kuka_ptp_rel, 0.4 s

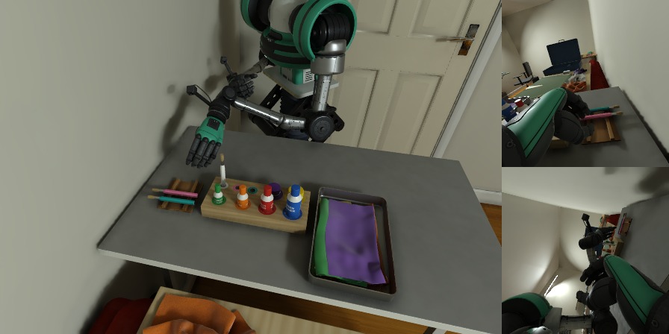R joints -25 24 -25 128 120 -46 9, 215 53 196, -39 78 48, 85 51 -14, 18, tips 15 30 125, 21 63 125, 4 63 125, -13 63 121, -28 66 110. L joints 7 12 -12 118 141 80 -96, 522 291 92, 56 10 -82, -34 -88 -34, 18, tips 15 -30 124, 21 -64 126, 4 -63 126, -13 -65 122, -28 -67 109. Torso joints 276. Base. Camera 685 1016 630, -35 -71 -61, -90 43 1

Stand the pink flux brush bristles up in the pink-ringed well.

R: PTP_REL {A1 -0.01, A2 0.03, A3 0.01, A4 0.08, A5 -0.01, A6 0.03, A7 0.04}
L: PTP_REL {A1 10.08, A2 0.18, A3 1.67, A4 -10.33, A5 7.64, A6 4.09, A7 -13.30}
L: GRIP(18.1)
